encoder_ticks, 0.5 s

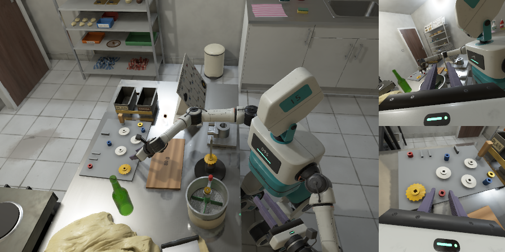R joints 86 34 -77 65 -141 94 82, 682 -413 51, 38 -58 -72, -84 -55 0, 43. L joints 49 57 1 98 -33 89 -46, 361 230 328, -5 -100 -7, -98 6 -18, 32. Torso joints 202. Base. Camera 781 549 1210, -29 -63 -72, -90 44 -3
3032,2434,1172,2793,441,3123,2984,43,2601,2696,2062,3162,1671,3061,1522,32,202,0,0,2048

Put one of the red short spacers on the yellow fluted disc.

3011,2435,1167,2765,432,3084,2983,43,2601,2696,2062,3162,1671,3061,1522,32,202,0,0,2048
